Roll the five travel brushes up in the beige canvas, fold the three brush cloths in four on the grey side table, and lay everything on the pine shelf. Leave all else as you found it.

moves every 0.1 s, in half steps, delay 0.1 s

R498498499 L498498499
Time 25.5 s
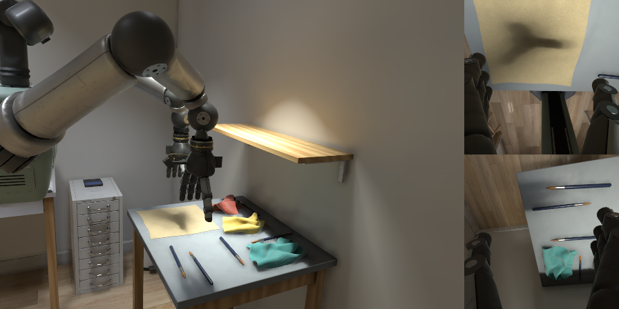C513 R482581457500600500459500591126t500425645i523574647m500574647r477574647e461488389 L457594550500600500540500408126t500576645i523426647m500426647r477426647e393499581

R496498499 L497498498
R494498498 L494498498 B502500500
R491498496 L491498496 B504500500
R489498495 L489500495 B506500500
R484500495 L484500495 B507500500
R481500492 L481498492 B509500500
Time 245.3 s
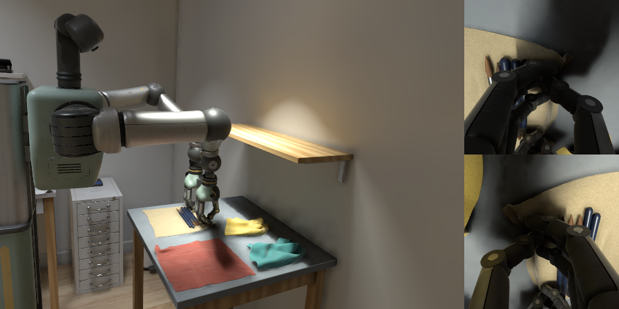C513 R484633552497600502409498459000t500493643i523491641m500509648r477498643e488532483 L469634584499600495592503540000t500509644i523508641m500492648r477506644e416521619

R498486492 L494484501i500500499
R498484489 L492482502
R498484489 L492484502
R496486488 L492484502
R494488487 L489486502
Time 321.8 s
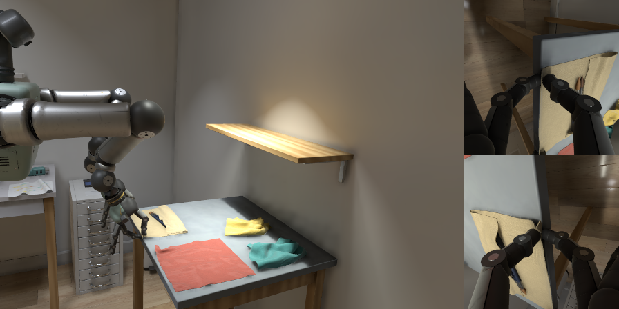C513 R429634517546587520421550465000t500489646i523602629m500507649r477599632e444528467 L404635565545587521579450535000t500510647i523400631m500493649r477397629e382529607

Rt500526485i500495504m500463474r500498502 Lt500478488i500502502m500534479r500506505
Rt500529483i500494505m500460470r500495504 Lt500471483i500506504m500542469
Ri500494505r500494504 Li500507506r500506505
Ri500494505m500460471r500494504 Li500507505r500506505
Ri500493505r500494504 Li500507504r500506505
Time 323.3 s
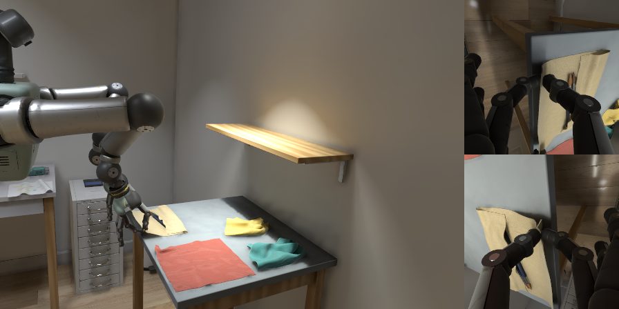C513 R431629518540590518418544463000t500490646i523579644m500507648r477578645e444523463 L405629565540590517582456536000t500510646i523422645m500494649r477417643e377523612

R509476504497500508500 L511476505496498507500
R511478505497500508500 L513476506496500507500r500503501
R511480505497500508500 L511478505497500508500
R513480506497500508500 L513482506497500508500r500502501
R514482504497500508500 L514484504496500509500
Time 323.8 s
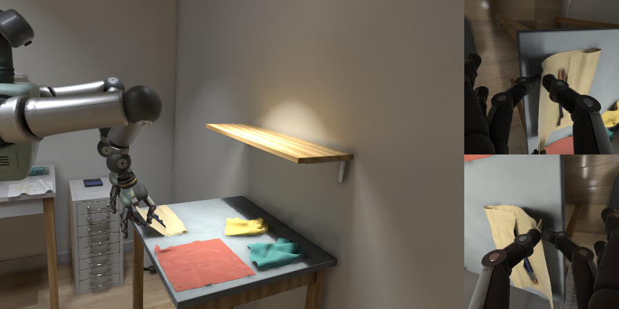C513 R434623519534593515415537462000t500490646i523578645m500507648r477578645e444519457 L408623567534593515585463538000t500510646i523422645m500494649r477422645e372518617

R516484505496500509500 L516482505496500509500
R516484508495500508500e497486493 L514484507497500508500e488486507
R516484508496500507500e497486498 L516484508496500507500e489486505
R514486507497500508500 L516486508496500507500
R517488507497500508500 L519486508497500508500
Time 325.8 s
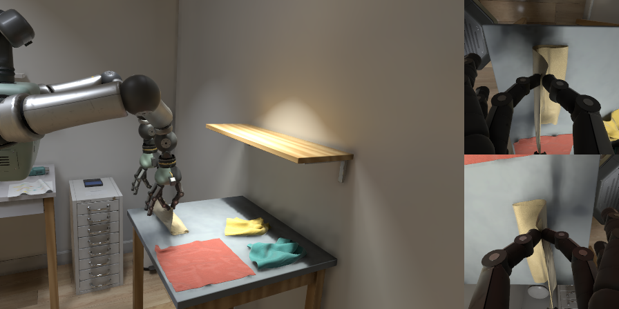C513 R453610528508600504409509459000t500490646i523578645m500507648r477578645e442512457 L427611575509600504591490540000t500509646i523422645m500494649r477422645e369511617

hold
hold
hold
hold
R500496500499500502500 L500496500
R503494502 L503494502499500502500
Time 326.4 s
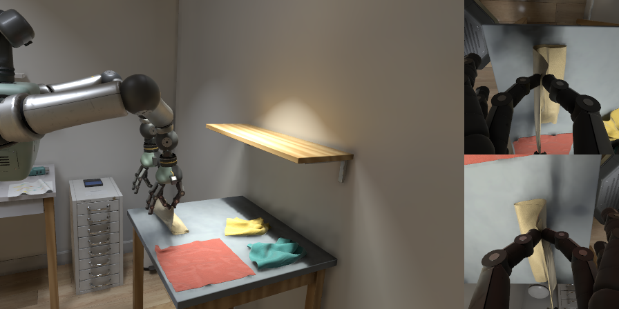C513 R453610528508600504409509459000t500490646i523578645m500507648r477578645e442512457 L428610576508600503591491540000t500509646i523422645m500494649r477422645e369511617

R508494503499502502500 L509492504
R509492504499502502500 L511490505501500503500
R509492504499500502500 L511488505501500503500
R509490504499500502500 L511490505501498503500
R508492503499500502500 L511492505499498502500
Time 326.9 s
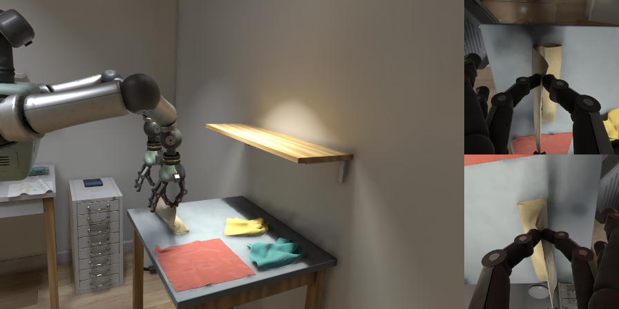C513 R456608529506600503409507459000t500490646i523578645m500507648r477578645e442512459 L431609577506600503591493540000t500509646i523422645m500494649r477422645e371510616

R508492503499500502500 L509492504499500502500
R506494502 L508492503
R503494502499500502500 L503494502
R500496500
hold
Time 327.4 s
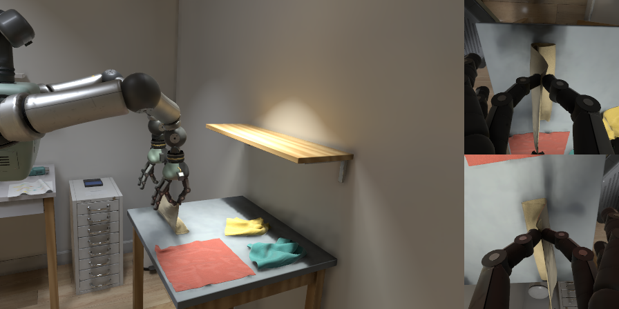C513 R458607530505600502409505459000t500491646i523578645m500507648r477578645e442511461 L433607578505600502591495541000t500509646i523422645m500494649r477422645e372510614

L498498499499500502500
hold
hold
hold
R500496500 L500496500
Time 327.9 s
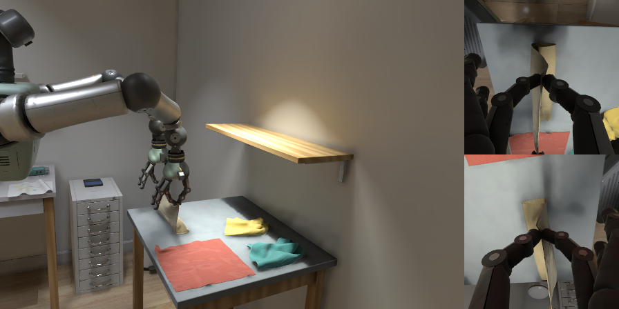C513 R458607530504600501409505459000t500491646i523578645m500507648r477578645e441511461 L433607578504600502591496541000t500509646i523422645m500494649r477422645e372510614

R502492501 L502494501501500498500
R504490501 L503490502
R506488502 L505488503
R506488502503500499500e496490507 L506486502
R505488503e496490507 L506486502
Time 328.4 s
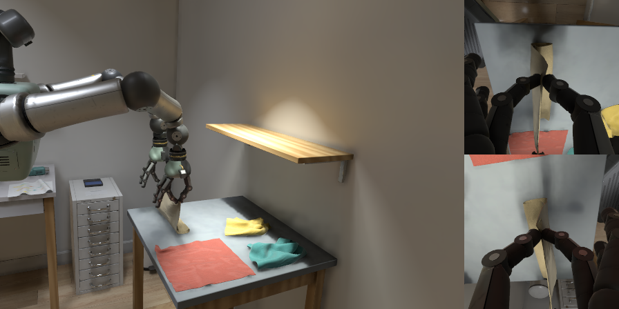C513 R459605531504600502409505459000t500491646i523578645m500507648r477578645e441510461 L435605579505600502591495541000t500509646i523422645m500494649r477422645e372509614

R504488501e498496506 L506488502
R504488501 L503488502
R503492502 L502492501
R502494501 L502494501
hold
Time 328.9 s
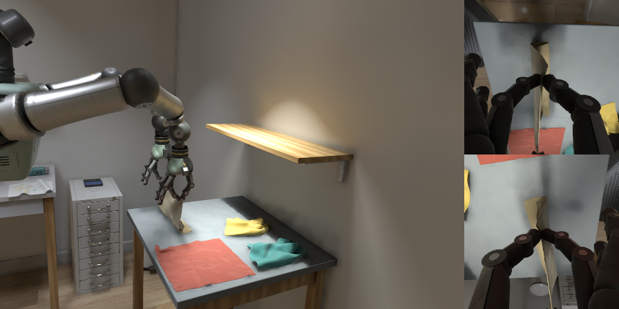C513 R461603531504600503409505459000t500491646i523578645m500507648r477578645e441508461 L436603579505600502591495541000t500509646i523422645m500494649r477422645e372508613

hold
hold
hold
hold
hold
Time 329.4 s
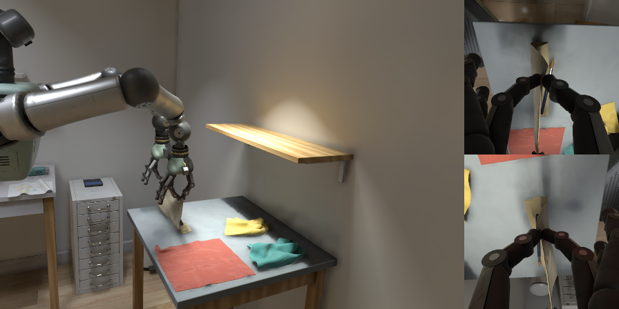C513 R461602531505600503409505459000t500491646i523578645m500507648r477578645e440508461 L437602579505600502591495541000t500509646i523422645m500494649r477422645e372508613

hold
hold
hold
hold
hold
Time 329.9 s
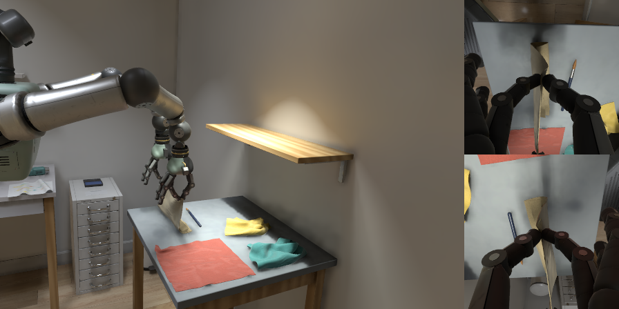C513 R461602531505600503409505459000t500491646i523578645m500507648r477578645e440508461 L437603579505600502591495541000t500509646i523422645m500494649r477422645e372508613

hold
hold
hold
hold
hold
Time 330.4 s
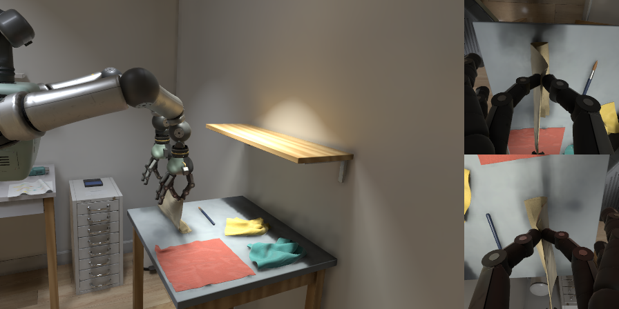C513 R461602531505600503409505459000t500491646i523578645m500507648r477578645e440508461 L437603579505600502591495541000t500509646i523422645m500494649r477422645e372508613

hold
hold
hold
hold
hold
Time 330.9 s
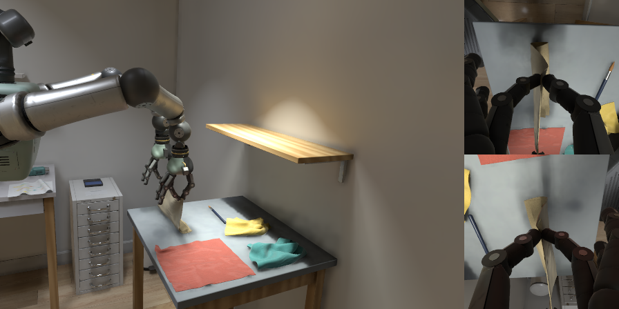C513 R461602531505600503409505459000t500491646i523578645m500507648r477578645e440508461 L437603579505600502591495541000t500509646i523422645m500494649r477422645e372508613

hold
hold
hold
hold
hold
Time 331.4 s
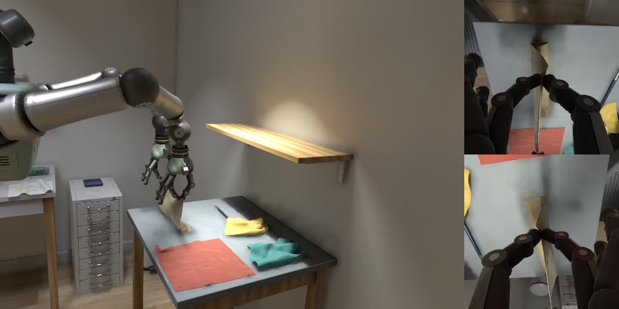C513 R461602531505600503409505459000t500491646i523578645m500507648r477578645e440508461 L437603579505600502591495541000t500509646i523422645m500494649r477422645e372508613

hold
hold
R492498497 L492498497
R489500495 L487500494501502498500
R484500492 L482502491
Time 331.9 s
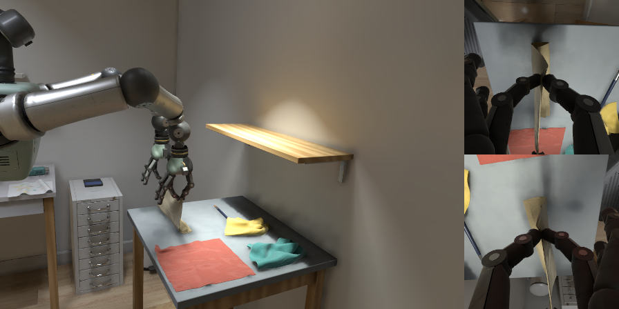C513 R460602531505600503409505459000t500491646i523578645m500507648r477578645e440508461 L436603579505600502591495541000t500509646i523422645m500494649r477422645e372508613

R479502491499500497500 L478502490501500498500
R479502491 L478504490e494498506
R479504491501500498500 L478506490501500498500e495498504
R481504490 L478506490
R478506490501500498500 L478506490501500498500
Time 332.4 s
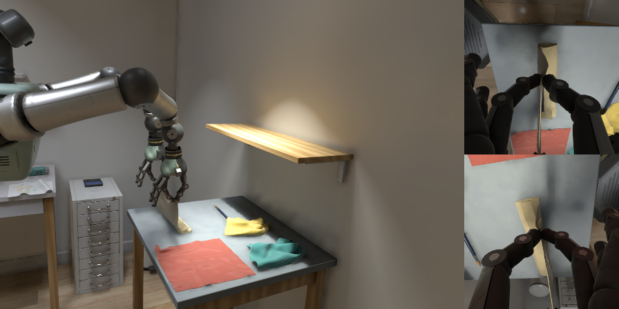C513 R456604529506600503409507460000t500491646i523578645m500507648r477578645e441508459 L430604577506600503591493540000t500509646i523422645m500494649r477422645e370507615

R478506490 L478506490
R478508490 L478508490499500497500
R479508491501500498500 L479510488
R479510491 L478510490501500498500
R478510490501500498500 L479510491501500498500
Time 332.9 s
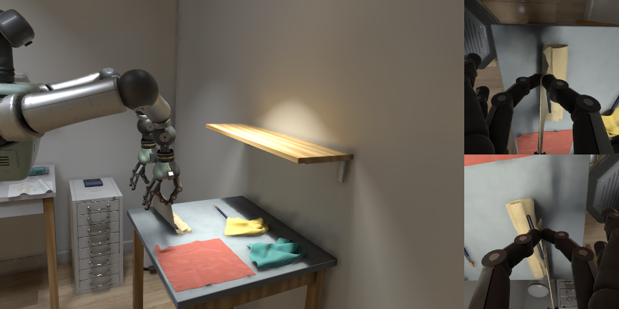C513 R451606527508600503409508460000t500491646i523578645m500507648r477578645e441509456 L426606574508600504591491540000t500509646i523422645m500494649r477422645e368508617

R479510488 L479510491
R481510490499500497500 L479510491501500498500
R479512491 L479510491
R479514491501500498500 L479512491501500498500
R479514491502500497500 L482514491
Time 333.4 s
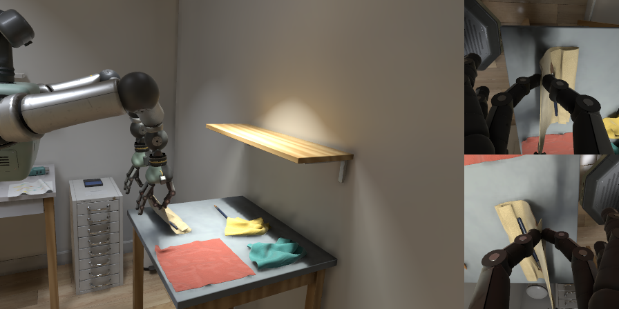C513 R445610524510599504409510460000t500490646i523578645m500507648r477578645e442511454 L420610572510599505591489540000t500509646i523422645m500494649r477422645e367510619

R482512491 L482514491501500498500
R482512491501500498500 L481514492
R481514492 L481514492499500497500
R481516492501500498500 L482514491501500496500
R481516492 L482516491
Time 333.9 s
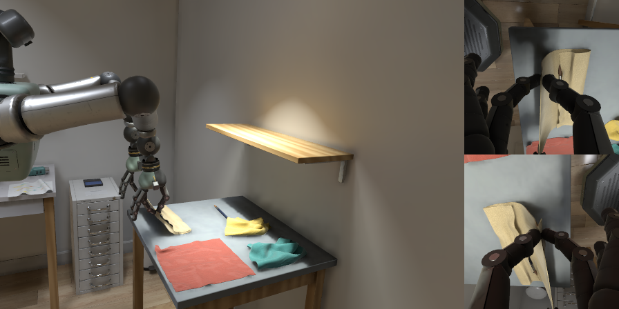C513 R441614522511599505409513460000t500490646i523578645m500507648r477578645e443513453 L416614570512599505591487540000t500509646i523422645m500494649r477422645e367512620

R484516492501500498500 L484516492501500498500
R486516493501500498500 L483516493e504504498
R486516493502500497500 L484516495501500498500
R483516493 L484516495502500497500
R483516493499500497500e502508508 L484518492
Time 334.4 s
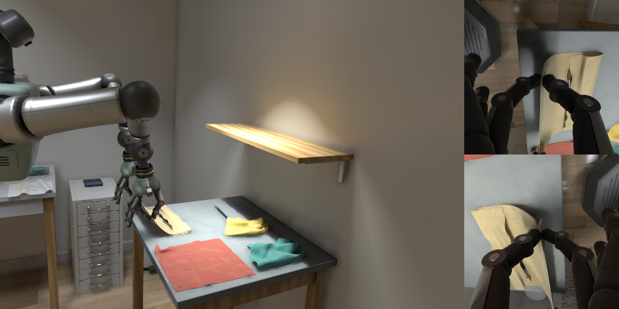C513 R437619521514599506410515460000t500490646i523578645m500507648r477578645e443516453 L412619568514599506590485540000t500509646i523422645m500494649r477422645e368514620

R486518493499500497500e502506508 L484518492501500498500
R487518494502500497500e501510506 L486518493501500498500
R486518493 L487518494501500498500
R486518493501500498500 L487518494499500497500
R487520494 L489518495
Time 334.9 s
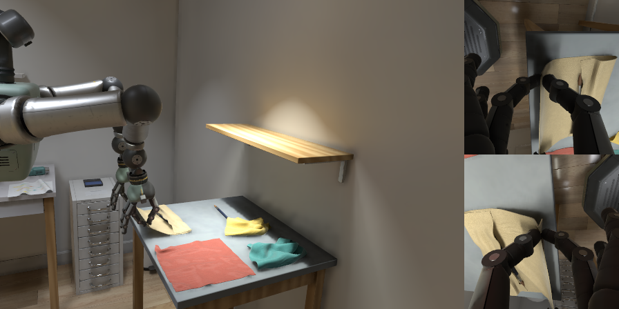C513 R433624519515599507410517460000t500490646i523578645m500507648r477578645e444518454 L408624567515599507590483540000t500509646i523422645m500494649r477422645e370517619

R489520495 L488520497501500498500
R491520496 L488522497
R491520496 L491520496
R491518496 L493518496
R493514496 L493516496
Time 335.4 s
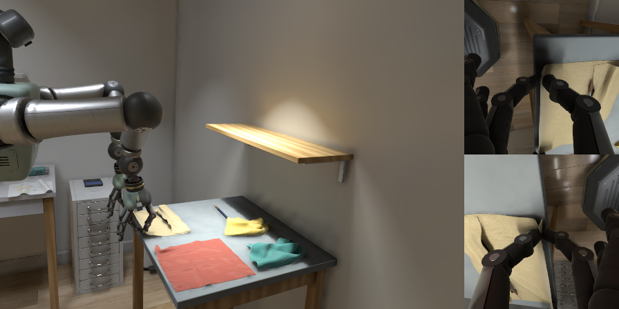C513 R431630518516599507410517460000t500490646i523578645m500507648r477578645e444522455 L406630566516598508590482540000t500509646i523422645m500494649r477422645e371522619

R495512497 L494512498
R495510497 L494508498
L497504498
hold
hold
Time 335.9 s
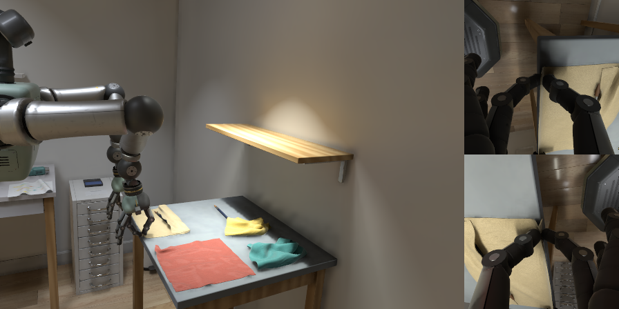C513 R430633517516599507410517460000t500490646i523578645m500507648r477578645e445525456 L405633565516598508590482540000t500509646i523422645m500494649r477422645e372524619

Lt500473483m500541470
Lt500485490i500494497m500526482r500493496
Lt500510498i500486493m500494496r500483490
Lt500528499i500481489m500471498r500483490
Lt500532500i500486491m500465499r500487491
Li500489491r500488491
Lt500513500i500492493m500486500r500491493
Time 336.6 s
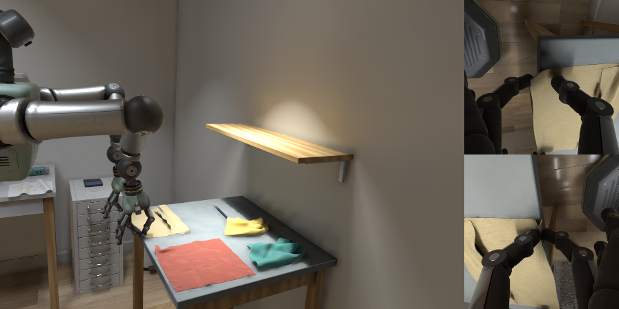C513 R430632517516599507410517460000t500490646i523578645m500507648r477578645e445525456 L405633565516598508590482540034t500527645i523405636m500475647r477406636e372524619

Li500494495
Lt500501500
hold
Lm500501500
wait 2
L497484498
L497470498500502500500
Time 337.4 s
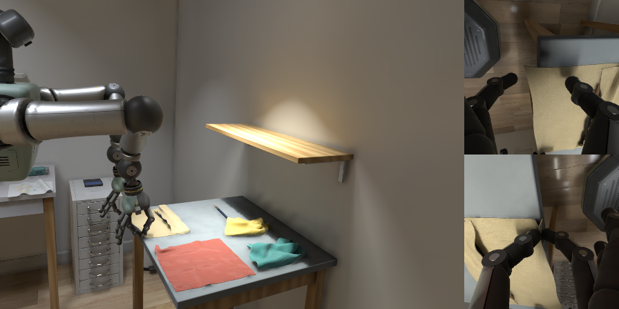C513 R430632517516599507410517460000t500490646i523578645m500507648r477578645e445525456 L405633565516598508590482540060t500540645i523397629m500462647r477397629e372524619

L501458498500504500500
L507454500503508499500
L513464502504514501500e499472494
L519476500504518501500e502480494
L521484502504520501500e502486494
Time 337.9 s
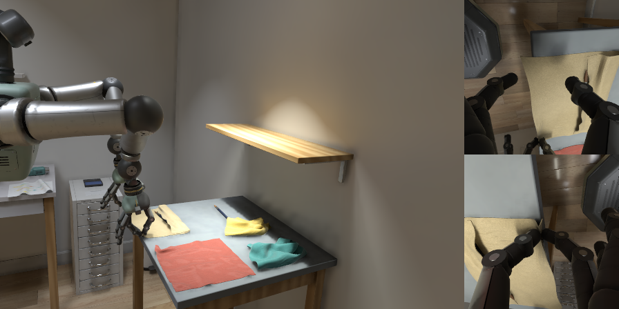C513 R430632518516598507410517460000t500490646i523578645m500507648r477578645e445525456 L407624566517598508592481534060t500540645i523397629m500462647r477397629e370517619

L521488502504520501500e503488492
L519488503504520501500
L521486502504520501500
L521486502503520499500
L519488500503520499500
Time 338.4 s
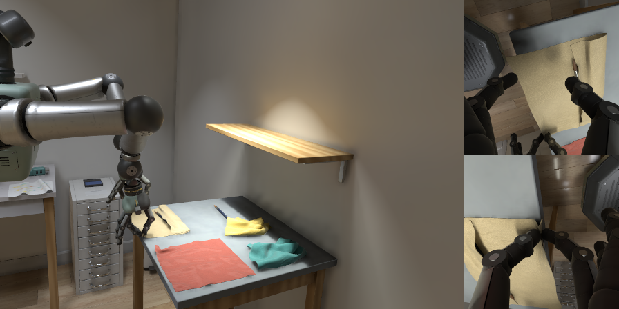C513 R430632517516599507410517460000t500490646i523578645m500507648r477578645e445525456 L413620566518598509597481515060t500540645i523397629m500462647r477397629e371514617

L518488502504518501500
L515490503504514501500
L511492502502510501500
L507494500502508501500
L503496499501506498500
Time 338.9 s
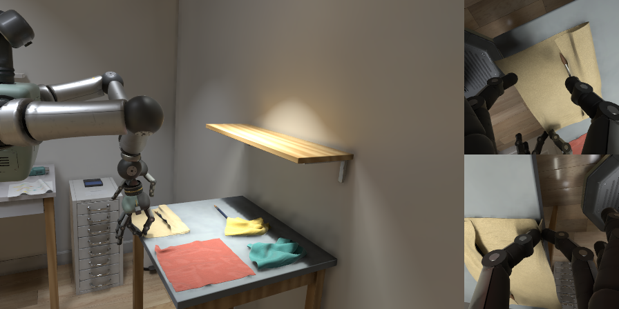C513 R430632517516599507410517460000t500490646i523578645m500507648r477578645e445525456 L417618567518598508598482500060t500540645i523397629m500462647r477397629e371512616

hold
L498498499500500500500
hold
hold
hold
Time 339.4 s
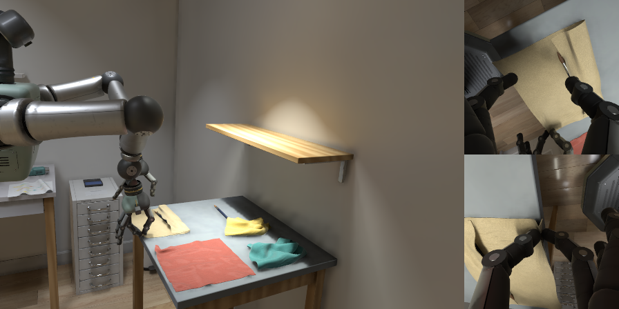C513 R430632517516599507410517460000t500490646i523578645m500507648r477578645e445525456 L418617567519598508598481497060t500540645i523397629m500462647r477397629e371512616

R496498499 B501500500
R492498497 B503500500
R487498494 B506500500
R486500493 B508500500
R483500493 B510500500
R478500490 B511500500
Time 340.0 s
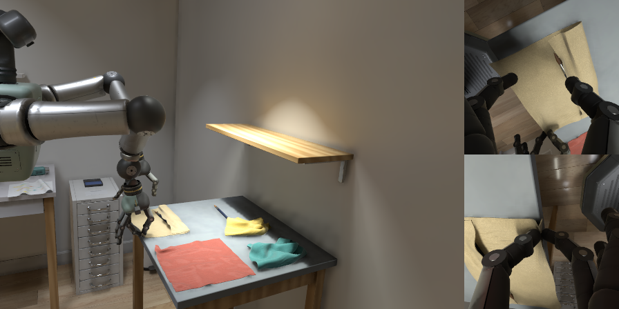C513 R430632517516598507410517460000t500490646i523578645m500507648r477578645e447525456 L420617568519598508598481497060t500540645i523397629m500462647r477397629e373512617

R474498488 B513500500
R472498489e499496509 B514500500
R472498489 B515500500
R472498489 B515500500
R470498487 B516500500
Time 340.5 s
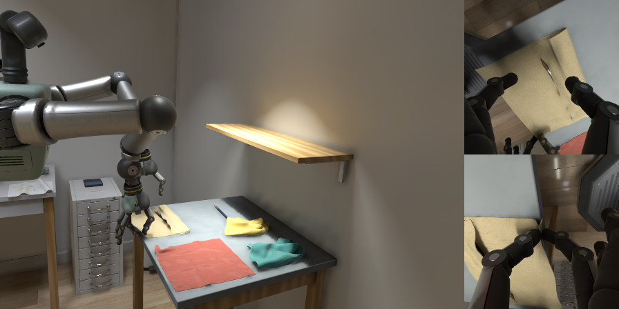C513 R430632518516598507410517460000t500490646i523578645m500507648r477578645e453524461 L427617571519598508598482497060t500540645i523397629m500462647r477397629e380512619

R470498487 B515500500
R470498487 B515500500
R472498489 B514500500
R476498489 B513500500
R478500490 B511500500
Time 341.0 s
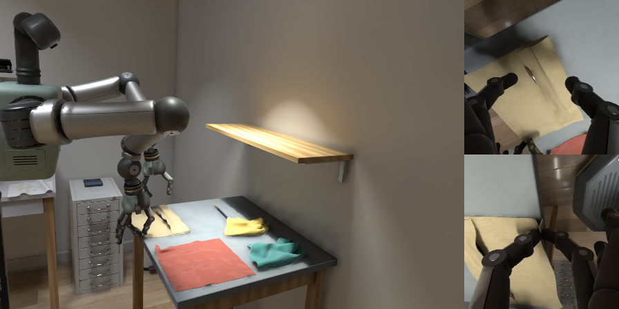C513 R430632518516598507410517460000t500490646i523578645m500507648r477578645e461525466 L434617574519598508598482497060t500540645i523397629m500462647r477397629e387512623

R479500491 B509500500
R483498493 B507500500
R489498495 B506500500
R493498496
hold
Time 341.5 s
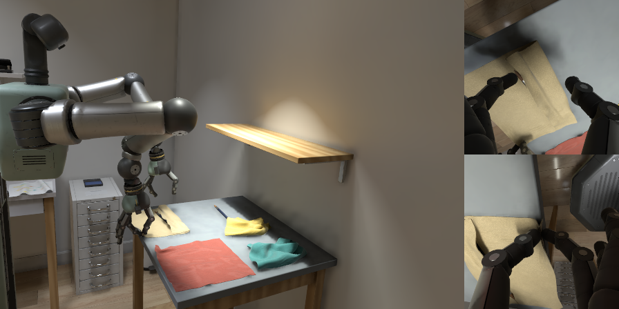C513 R430632518516599507410517460000t500490646i523578645m500507648r477578645e465526470 L438617576519598508598482497060t500540645i523397629m500462647r477397629e392512625

hold
L508498498504506498500
L522500500507512497500
L534502499509518497500
L543502500511522495500
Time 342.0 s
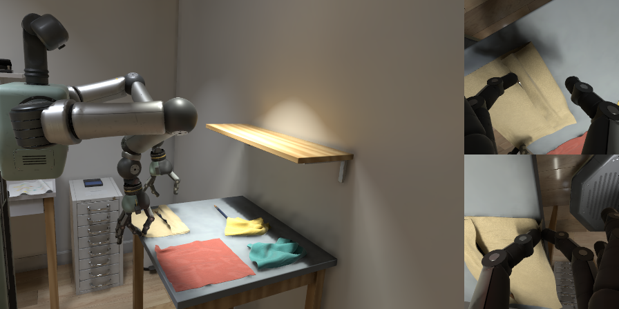C513 R430632518516598507410517460000t500490646i523578645m500507648r477578645e465526470 L441617576520597510598481492060t500540645i523397629m500462647r477397629e393512623

L543502500512524493500
L540502500512524493500
L540502500512524493500
L545502501512524493500
L545502501512522493500
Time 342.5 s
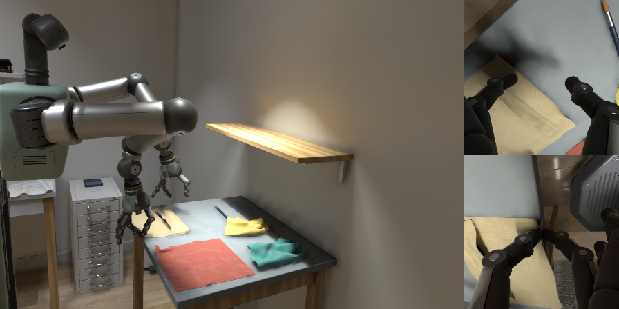C513 R430632517516599507410517460000t500490646i523578645m500507648r477578645e465526470 L453618576528595515593478469060t500540645i523397629m500462647r477397629e398512618

L542502499512522493500
L542502499512524493500
L542502501511524495500
L542502501511522495500e513500480
L546504504513522494500
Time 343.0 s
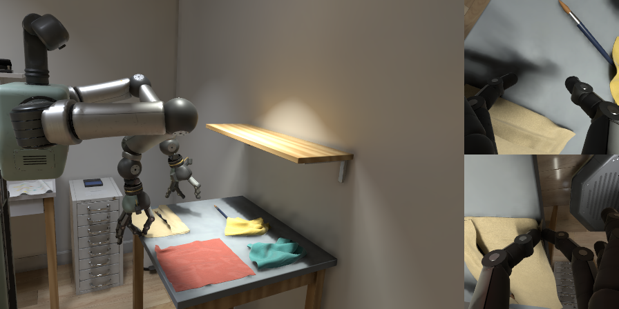C513 R430632517516599507410517460000t500490646i523578645m500507648r477578645e465526470 L466619576536592517582478447060t500540645i523397629m500462647r477397629e402513613

L546504506515524495500
L548506510513524499500
L548508510513522499500
L548508510513522499500e515524484
L550508511514522500500e515534488
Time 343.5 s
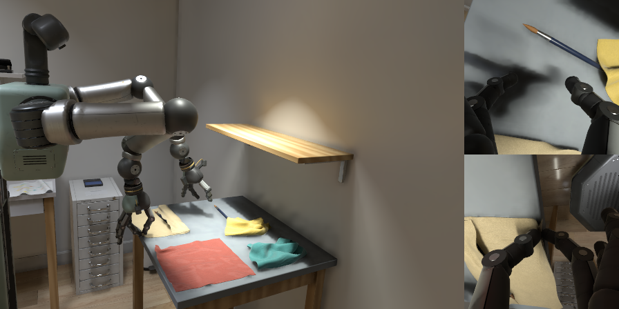C513 R430632517516599507410517460000t500490646i523578645m500507648r477578645e465526470 L480621579542588520568484428060t500540645i523397629m500462647r477397629e406514607

L549508513516522498500e513530487
L550508511516522498500e513528484
L548508510513522499500e513534487
L548510510513522499500
L547516512513522499500e515536481
